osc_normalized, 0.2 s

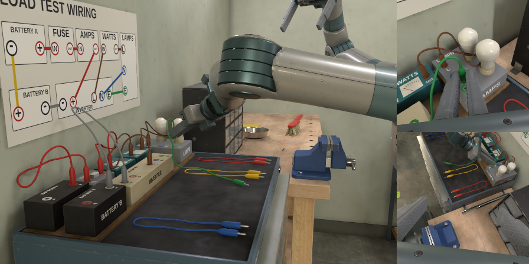R 391 -315 428, 33 55 -76, 86 -51 0, 128. L 747 -30 102, 73 -45 -51, -53 -85 0, 11. Base. Camera 362 1097 344, 26 -94 -20, -96 -27 -1

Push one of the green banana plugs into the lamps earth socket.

[0.000, 0.000, 0.000, 0.000, 0.000, 0.000, -1.00, -0.001, -0.004, -0.013, 0.000, 0.000, 0.000, 1.00, 0.000, 0.000, 0.000]
